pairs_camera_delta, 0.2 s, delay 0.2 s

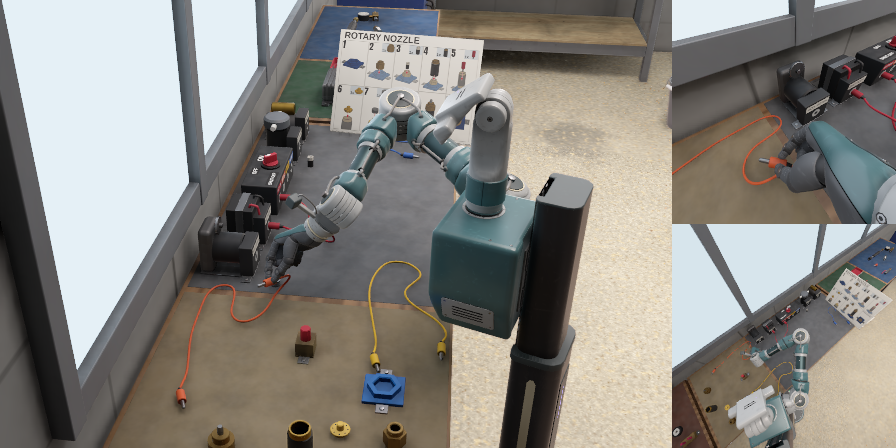R -134 115 1831, -39 92 0, -54 -23 81, 0, tips 16 43 123, 18 63 125, 7 45 63, -10 43 56, -22 42 51. Base. Camera 1128, 0 -86 -52

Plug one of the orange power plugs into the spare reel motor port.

position x=+39 y=-37 z=+98 rotation rx=-4.6 ry=+30.7 rz=+16.3 thumb thumb_x=+6 thumb_y=+23 thumb_z=-11 index index_x=+2 index_y=-27 index_z=-12 middle middle_x=+0 middle_y=+0 middle_z=+0 ring ring_x=+0 ring_y=+0 ring_z=+0 little little_x=+1 little_y=+0 little_z=+1 | base forward=+0 left=+0 turn_left=+0.0
